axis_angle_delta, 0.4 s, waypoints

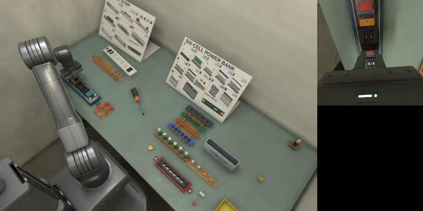R 321 514 869, 0 0 -100, 100 0 0, 23. Base. Camera 31 -435 1944, 39 38 -84, 70 -72 1

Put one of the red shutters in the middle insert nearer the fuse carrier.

position: 0.0 -0.1 0.0; rotation: 0.93 -0.32 0.19 0.1; gripper: 3.8
base: 0.0 0.0 0.0
